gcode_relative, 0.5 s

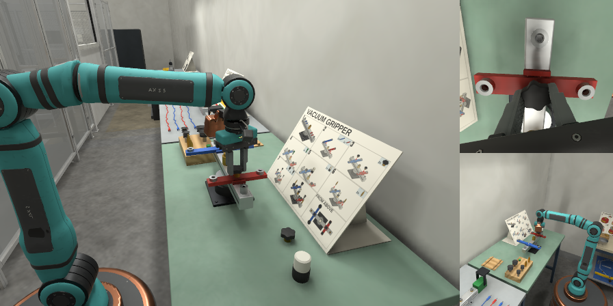R 534 -277 149, 0 0 -100, -99 13 0, 34. Camera 89 -813 513, 56 72 -41, 78 -62 -2

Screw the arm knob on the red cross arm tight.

G91 G1 X0.4 Y-0.3 Z-0.2 A0.0 B0.1 C-57.8 S0.2
